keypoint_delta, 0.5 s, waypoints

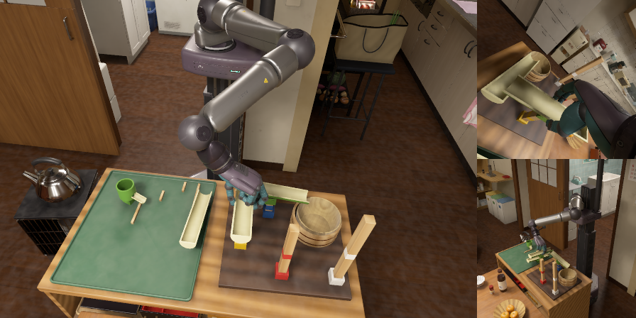R 41 635 490, 0 99 -14, 100 -1 -8, 39, tips 15 19 124, 23 73 125, 7 73 126, -10 42 56, -22 42 51. Base. Camera 853, 3 70 71, 100 -4 0

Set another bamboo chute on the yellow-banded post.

R501508500514501499485501501t503530491i498484496m499483495r500500500l501499500 B500500500
